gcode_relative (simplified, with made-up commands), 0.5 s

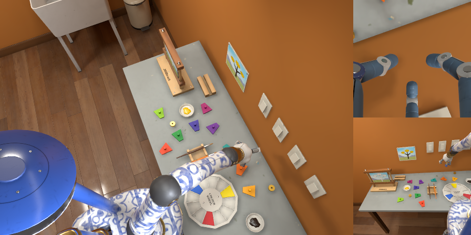R 622 139 1033, 57 14 -81, 55 67 50, 46, tips 0 -31 146, 27 15 147, -27 15 147. Base. Camera 257 -154 2285, 9 42 -90, 93 -36 -8

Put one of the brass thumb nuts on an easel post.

G91 G1 X34.0 Y-92.3 Z-88.4 A6.9 B9.6 C-23.6 S46.2
